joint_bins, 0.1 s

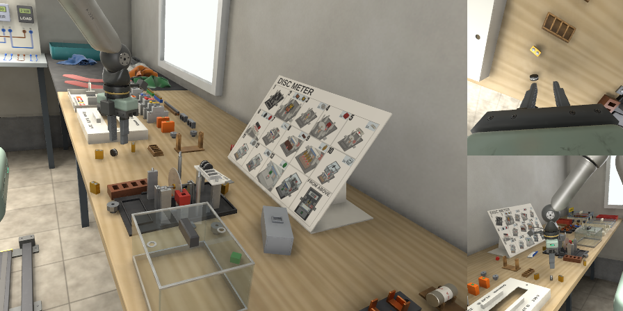R joints 6 17 23 127 -11 37 -6, 415 96 66, 0 0 -100, 51 -86 0, 32. Torso joints 469. Base. Camera 229 -834 414, 49 79 -38, 87 -49 10

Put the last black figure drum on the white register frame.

123 129 126 129 126 125 138 75 128 128 128 128
